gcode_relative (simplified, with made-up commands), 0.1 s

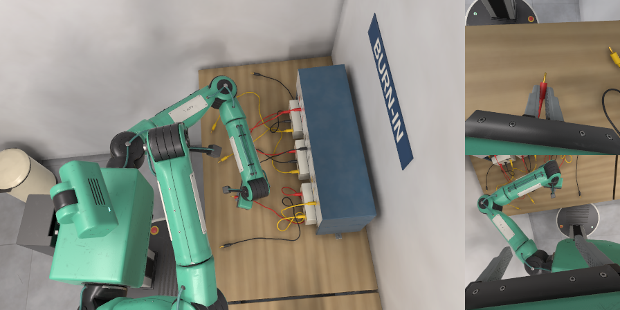R 314 147 650, -3 26 -97, 11 -96 -26, 110. L 413 220 52, -35 13 -93, 16 98 8, 11. Base. Camera 529 -246 1611, -9 38 -92, 100 5 -8

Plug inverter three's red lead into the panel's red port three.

T2 G91 G1 X1.8 Y4.1 Z14.0 A2.0 B-3.0 C8.1 S0.1
